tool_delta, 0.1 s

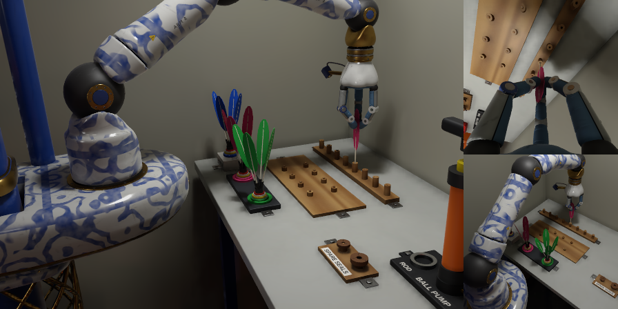R 284 335 1081, 0 100 -1, 97 0 26, 1, tips 0 -9 147, 7 5 146, -7 5 147. Base. Camera 475, -2 35 94, 100 6 0

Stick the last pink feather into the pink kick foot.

R500500472500500500499t500504498i496497498m503498498 B500500500
